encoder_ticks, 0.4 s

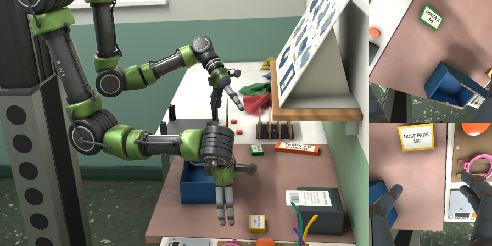R joints 16 7 91 44 -106 79, 502 -256 79, 6 7 -100, 5 -100 -6, 96, tips 0 -56 146, 12 56 147, -12 57 147. L joints 16 -8 118 51 -84 110, 476 212 162, 24 -17 -95, 50 -82 28, 126, tips 0 103 127, 12 -102 129, -12 -102 129. Torso joints 714. Base. Camera 599 -1331 776, -17 91 -39, 99 15 -7
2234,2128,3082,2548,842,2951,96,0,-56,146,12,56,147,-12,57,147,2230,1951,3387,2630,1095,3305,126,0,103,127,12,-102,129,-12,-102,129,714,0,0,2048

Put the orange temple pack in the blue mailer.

2150,2267,2907,2505,909,3014,100,0,-59,146,12,58,147,-12,59,147,2155,2065,3166,2489,1320,3475,126,0,103,126,12,-102,129,-12,-102,129,714,0,0,2048
